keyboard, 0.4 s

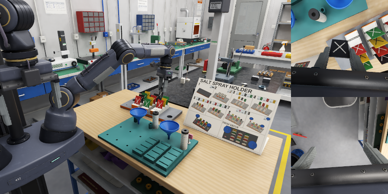R -281 220 431, 0 100 0, 65 0 76, 110. L 101 396 1063, -11 98 -14, -39 9 92, 44. Base. Camera 601, 0 39 92, 100 0 0

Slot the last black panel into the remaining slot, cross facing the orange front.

L> a11 f56 w52 i3 q25 j3 x9
